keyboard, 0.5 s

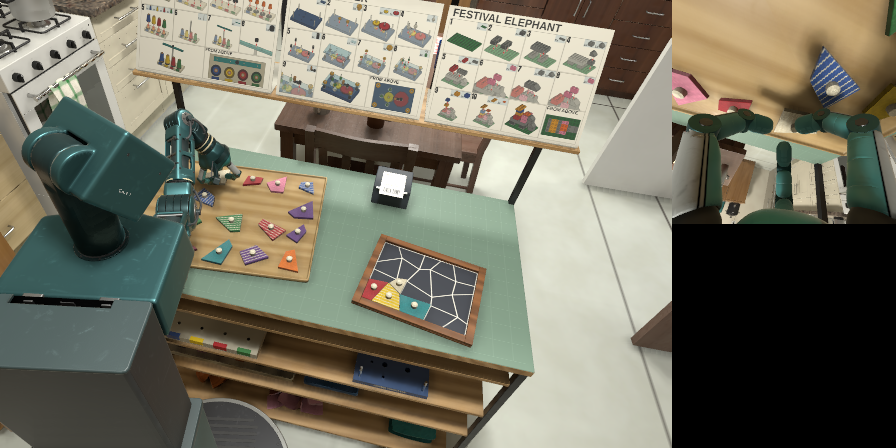R -293 890 1060, 2 94 34, -96 -7 26, 29, tips 0 -22 136, 19 11 137, -20 11 137. Base. Camera 965, 5 71 70, 100 -8 0

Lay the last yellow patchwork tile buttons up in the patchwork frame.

> a116 f24 s35 k17 q34 l4
